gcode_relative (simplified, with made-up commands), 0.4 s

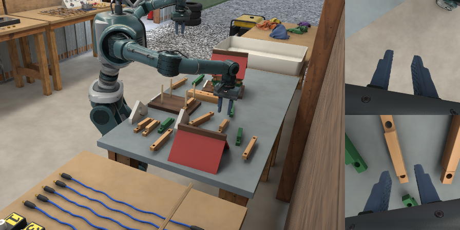R 529 -332 86, -1 0 -100, -87 50 1, 35. L 364 370 282, 0 2 -100, -95 -30 -1, 28. Base. Camera 200 -1610 736, 6 88 -47, 100 -5 4

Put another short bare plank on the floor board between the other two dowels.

T1 G91 G1 X1.8 Y-3.8 Z-18.5
